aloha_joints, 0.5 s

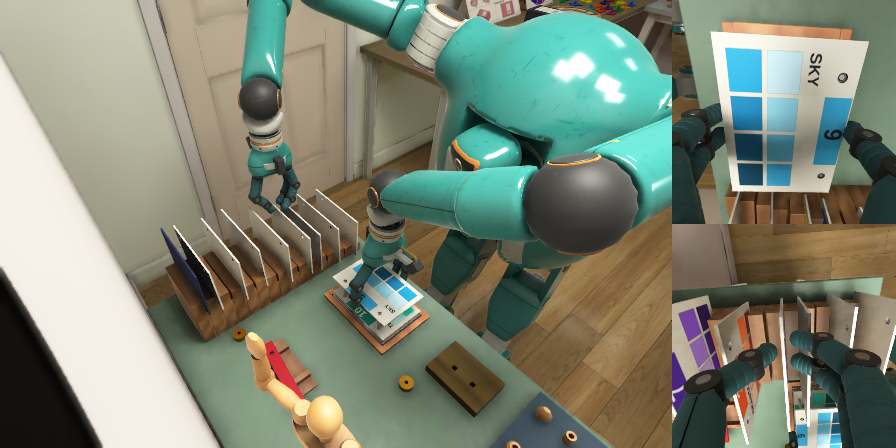R joints 117 82 -117 116 -79 62 50, 417 -297 913, -1 1 -100, -100 1 1, 11, tips 0 -15 145, 12 13 146, -12 13 147. L joints 112 25 -104 105 -90 59 103, 352 -44 831, 2 -1 -100, 100 0 2, 101, tips 0 61 146, 12 -57 147, -12 -57 147. Torso joints 463. Base. Camera 728 307 1472, -45 -58 -68, -78 62 -1
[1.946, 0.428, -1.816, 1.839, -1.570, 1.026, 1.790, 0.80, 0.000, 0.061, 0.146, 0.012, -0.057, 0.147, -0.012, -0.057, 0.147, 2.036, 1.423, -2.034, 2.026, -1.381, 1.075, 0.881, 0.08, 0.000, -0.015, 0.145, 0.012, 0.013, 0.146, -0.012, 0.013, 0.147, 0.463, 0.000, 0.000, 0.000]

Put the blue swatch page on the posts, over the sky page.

[1.933, 0.419, -1.825, 1.830, -1.585, 1.017, 1.794, 0.68, 0.000, 0.056, 0.146, 0.012, -0.052, 0.147, -0.012, -0.053, 0.147, 2.013, 1.412, -2.036, 2.022, -1.398, 1.053, 0.888, 0.09, 0.000, -0.015, 0.145, 0.012, 0.013, 0.146, -0.012, 0.013, 0.147, 0.463, 0.000, 0.000, 0.000]
